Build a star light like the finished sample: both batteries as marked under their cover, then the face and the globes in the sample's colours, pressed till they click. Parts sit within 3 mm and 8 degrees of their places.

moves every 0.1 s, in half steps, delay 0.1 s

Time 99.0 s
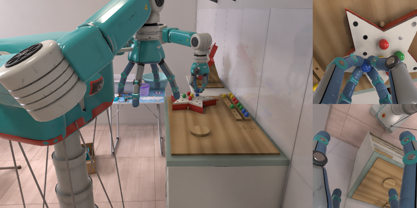C522 R495549394499600500533501594126t500427623i572500623m500572623r428500623e458526338 L548588517500600500410500456012t500514623i512500623m500488623r486500622e503532575

L499526502
L499528502
L498522499
L498516499
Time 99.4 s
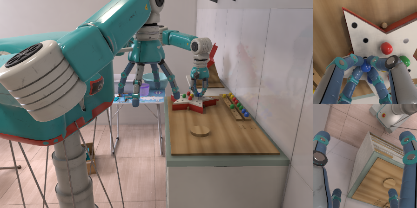C522 R495549394499600500533501594126t500427623i572500623m500572623r428500623e458526338 L548594517500600500410500456012t500514623i512500623m500488623r486500622e503534575

hold
hold
Lt500490495i484500491m501516491r514500493
Lt500488494i482500490m501517490r516500492
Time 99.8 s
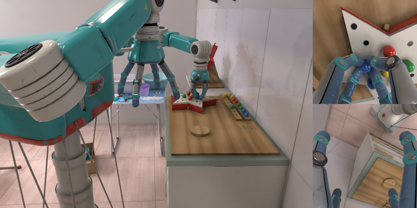C522 R495549394499600500533501594126t500427623i572500623m500572623r428500623e458526338 L548596517500600500410500456012t500514623i512500623m500488623r486500622e503535575

Lt500491495i485500492m500514492r513500493
L499498502t500497499i495500498m500505498r504500498
Lt500501500i501500500m500499500r499500500
L499496502t500502500i502500500m500498500r498500500
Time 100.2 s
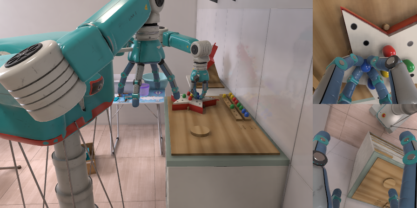C522 R495549394499600500533501594126t500427623i572500623m500572623r428500623e458526338 L548596517500600500410500456012t500514623i512500623m500488623r486500622e503535575

Lt500503499i503500499m500497500r497500500
L499488502t500503500i503500500m500497500r496500500
L503476499i502500500m500497500r498500500
L520468492500498500500t500501500i504500500m500496500
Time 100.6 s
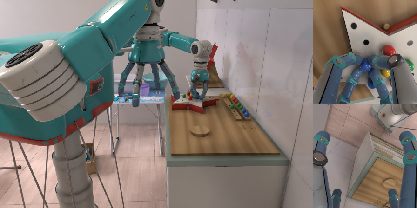C522 R495549394499600500533501594126t500427623i572500623m500572623r428500623e458526338 L548595517500600500410500456019t500517623i516500623m500485623r483500622e503535575

L542466483500492500500i503500500r499500501
L568476471500478500500
L586486464500464500500t500501500
L594496462500462500500
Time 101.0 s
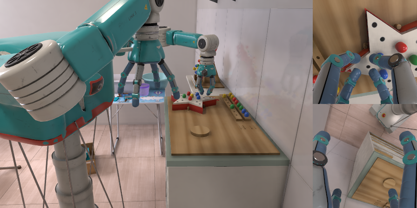C522 R495549394499600500533501594126t500427623i572500623m500572623r428500623e458526338 L554590515500600500412500452023t500518623i519500623m500482623r482500623e508535569

L593502461501466498500
L585516463501480498500
L572530471
L544544483
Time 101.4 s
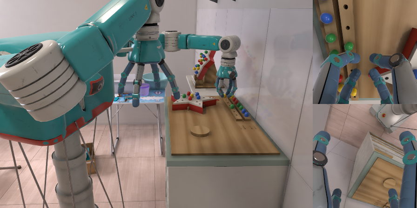C522 R495549394499600500533501594126t500427623i572500623m500572623r428500623e458526338 L576590505499600500428499431024t500519623i519500623m500481623r481500623e519539550

L517546493
L502536501
L499520502
L497508501
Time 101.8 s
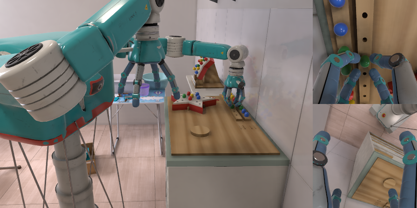C522 R495549394499600500533501594126t500427623i572500623m500572623r428500623e458526338 L582599503500600500428500431025t500519623i519500623m500481623r481500623e521543542

L498502499
hold
hold
L497498501t500496500i495500500m500504500r505500500
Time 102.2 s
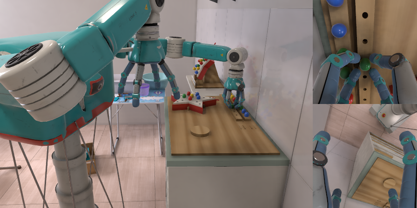C522 R495549394499600500533501594126t500427623i572500623m500572623r428500623e458526338 L583601503500600500428500431025t500519623i519500623m500481623r481500623e521544542

L498500499t500490500i494500500m500510500r506500500
Lt500492500m500505500
Li494500500m500506500r506500500
Lt500497498i495500497m500506497r505500497
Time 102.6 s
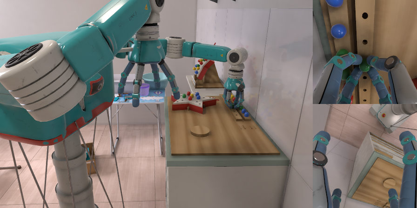C522 R495549394499600500533501594126t500427623i572500623m500572623r428500623e458526338 L583602503500600500428500431014t500514623i515500624m500485624r485500624e521544542

L499496502t500492495i488500493m500514492r512500493
L499488502t500487492i482500488m500520487r519500488
L497476501t500486492i481500488m500521487r519500488
L494454504t500487493i482500490m500520488r519500489
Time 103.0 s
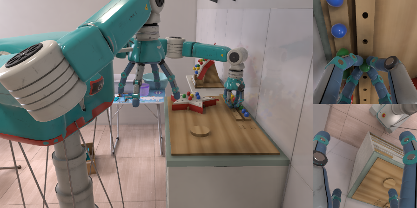C522 R495549394499600500533501594126t500427623i572500623m500572623r428500623e458526338 L583601503500600500428500431012t500512623i513500623m500487623r487500623e521544542

L487438509
L464436525500504500500
L440444540500514500500
L429464550500540500500
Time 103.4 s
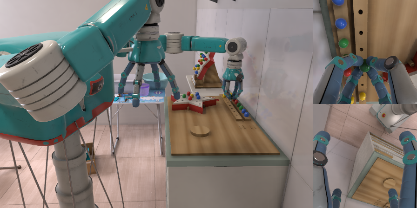C522 R495549394499600500533501594126t500427623i572500623m500572623r428500623e458526338 L581592504500600500428500431011t500512623i513500623m500487623r487500623e520538548

L428482552500566500500
L432496547499574502500
L438500541499568502500
L445502535500548500500
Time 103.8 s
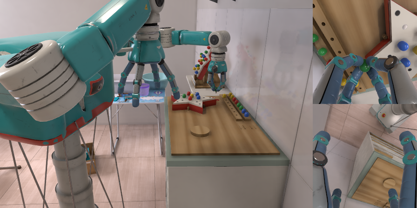C522 R495549394499600500533501594126t500427623i572500623m500572623r428500623e458526338 L565586516501600500406501466011t500512623i513500623m500487623r487500623e511535565

L456504530500530500500
L470506521
L484508510
L494504504
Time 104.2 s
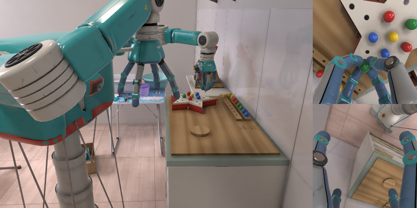C522 R495549394499600500533501594126t500427623i572500623m500572623r428500623e458526338 L555587522501600500400501491011t500512623i513500623m500487623r487500623e504533574

L496500503502500501500
hold
hold
L498508499
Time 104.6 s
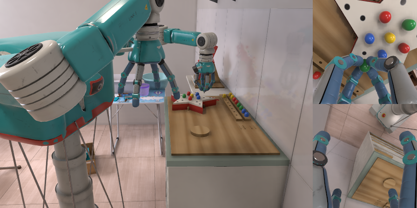C522 R495549394499600500533501594126t500427623i572500623m500572623r428500623e458526338 L555588523500600500400500491011t500512623i513500623m500487623r487500623e503533575

L498520499
L498528499
L498526499
L498522499
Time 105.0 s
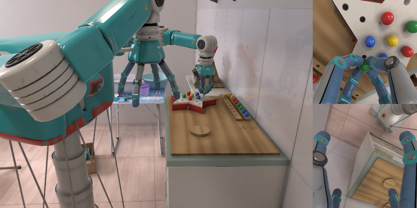C522 R495549394499600500533501594126t500427623i572500623m500572623r428500623e458526338 L555592522500600500400500491011t500512623i513500623m500487623r487500623e504535574

L498514499
L499506502
hold
hold
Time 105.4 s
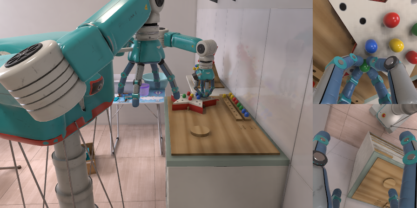C522 R495549394499600500533501594126t500427623i572500623m500572623r428500623e458526338 L555596522500600500400500491011t500512623i513500623m500487623r487500623e504536574

L499498502t500490495i487500493m500515492r514500493
Lt500496498i495500498m500505498r505500498
Lt500501500i501500500m500499500r499500500
L499496502t500502500i502500500m500498500r498500500
L499488502t500503500i503500500m500497500r497500500
L501476503t500504500i504500500m500496500r496500500
L519466511498492499500
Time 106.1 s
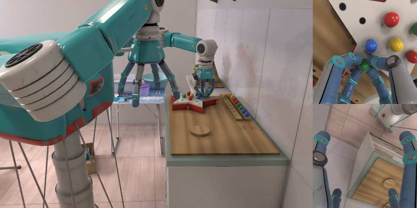C522 R495549394499600500533501594126t500427623i572500623m500572623r428500623e458526338 L555595522500600500400500491017t500515623i516500623m500484623r485500623e504536574

L540466524500478500500
L553478533500452500500t500501500e515494483
L562488537500430500500t500501500r499500500e517496479
L567496541500422500500
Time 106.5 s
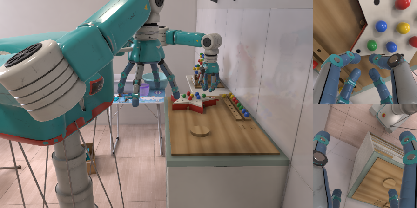C522 R495549394499600500533501594126t500427623i572500623m500572623r428500623e458526338 L561589526500600500402500479023t500518623i518500623m500481623r482500623e505534572

L568502542500428500500t500501500
L570516543501454498500
L566528539
L542540527501498498500
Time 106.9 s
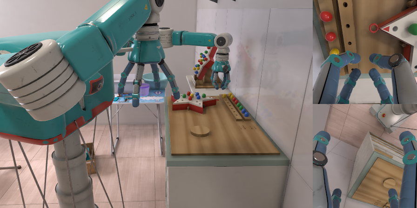C522 R495549394499600500533501594126t500427623i572500623m500572623r428500623e458526338 L575590534499600499426499432024t500519623i519500623m500481623r481500623e511536565

L518546513
L502538505
L499522502
L498508499
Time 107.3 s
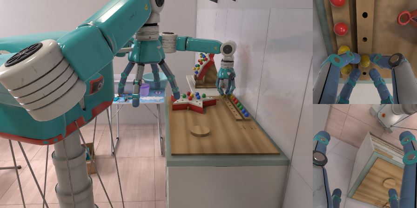C522 R495549394499600500533501594126t500427623i572500623m500572623r428500623e458526338 L583600539500600500428500430024t500519623i519500623m500481623r481500623e514541560

hold
hold
hold
hold
L497500501t500496500i496500500m500505500r504500500
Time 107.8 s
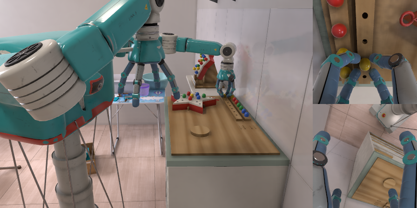C522 R495549394499600500533501594126t500427623i572500623m500572623r428500623e458526338 L583601539500600500428500430024t500519623i519500623m500481623r481500623e514542560

Lt500490500i495500500m500506500r505500500
L497500501t500495500i495500500m500506500r505500500
L500498500t500495500i495500500m500506500r505500500
Lt500500499m500501499r505500500
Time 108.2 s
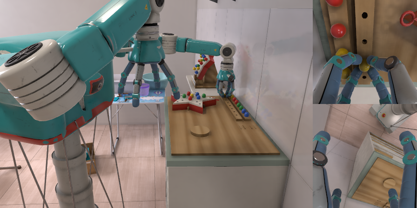C522 R495549394499600500533501594126t500427623i572500623m500572623r428500623e458526338 L583602539500600500428500430015t500513624i515500623m500485624r485500623e514542561

L498496499t500495497i494500497m500507496r505500497
L497490501t500490495i487500493m500514492r512500493
L497476501t500486492i481500488m500521488r518500488
L494454499t500486493i481500488m500521488r519500489
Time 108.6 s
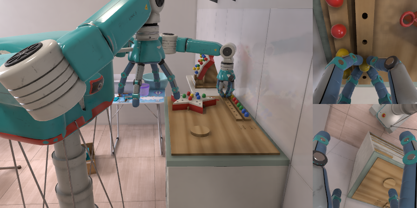C522 R495549394499600500533501594126t500427623i572500623m500572623r428500623e458526338 L583601539500600500428500430013t500512623i513500623m500486623r487500623e514542561

L483438498r518500489
L457434497500498500500
L427444495500494500500
L405464494500478500500t500487492
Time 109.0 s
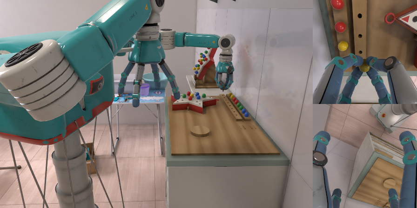C522 R495549394499600500533501594126t500427623i572500623m500572623r428500623e458526338 L579590538500600500429500430011t500512623i513500623m500487623r487500623e511536565

L397482492499464502500
L402494492499458502500
L410500492499460502500
L424504492499472502500
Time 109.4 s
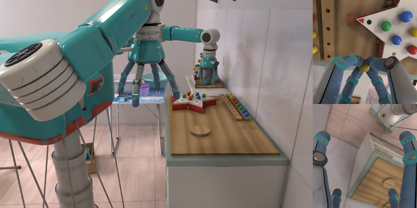C522 R495549394499600500533501594126t500427623i572500623m500572623r428500623e458526338 L559586537501600500446501416011t500512623i513500623m500487623r487500623e499530579

L440506495499484502500
L463508498
L480508499
hold
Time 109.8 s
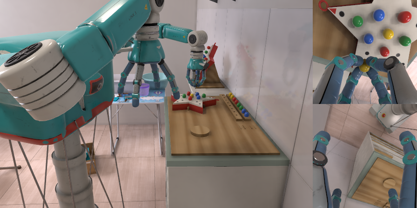C522 R495549394499600500533501594126t500427623i572500623m500572623r428500623e458526338 L546587536500600500458500409011t500512623i513500623m500487623r487500623e492526584

hold
hold
L498508499
L498520499
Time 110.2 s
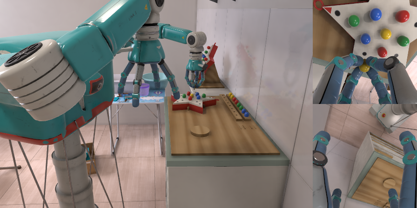C522 R495549394499600500533501594126t500427623i572500623m500572623r428500623e458526338 L545588536500600500458500409011t500512623i513500623m500487623r487500623e492526584

L499528502
L499528502
L497522501
L498514499
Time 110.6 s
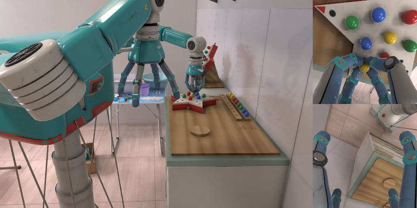C522 R495549394499600500533501594126t500427623i572500623m500572623r428500623e458526338 L545595536499600500458500409011t500512623i513500623m500487623r487500623e492529584

L500506500
L499502502
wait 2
L499500502t500493497i490500495m500511495r510500495
L499498502t500500501i499500500m500501500r501500500
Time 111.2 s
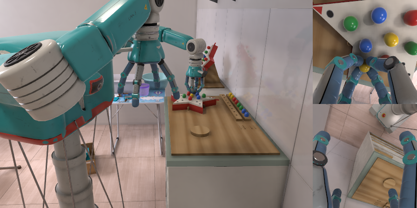C522 R495549394499600500533501594126t500427623i572500623m500572623r428500623e458526338 L545596536500600500458500409012t500512623i513500623m500486623r487500623e493529584

Lt500501500i501500500m500499500r499500500
L500498500t500502500i502500500m500497500r498500500
L500488500t500503499i503500499m500496499r497500499
L501476498t500504499i504500499r496500499
L518466482499502497500i503500500m500497500r497500500
L536466462499504497500
